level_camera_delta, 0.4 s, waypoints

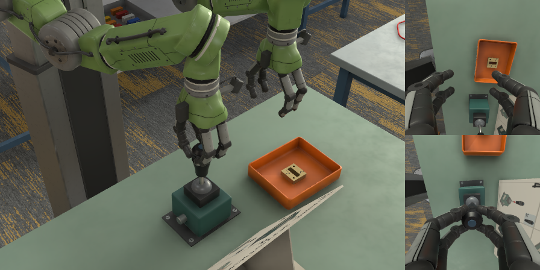R 1 640 689, 0 100 0, 63 0 -78, 12, tips 20 -14 145, 18 14 145, -18 12 144, -18 -14 145. L 159 648 871, 0 100 0, 65 0 -76, 70, tips 19 43 146, 18 -43 146, -18 -43 147, -18 42 146. Base. Camera 827, 0 65 76, 100 0 0

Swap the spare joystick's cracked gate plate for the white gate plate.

R500499501500533500488t498522488i502464477m502467479r502535478 Lt500501500i500500500m500499500r500500500 B500500500
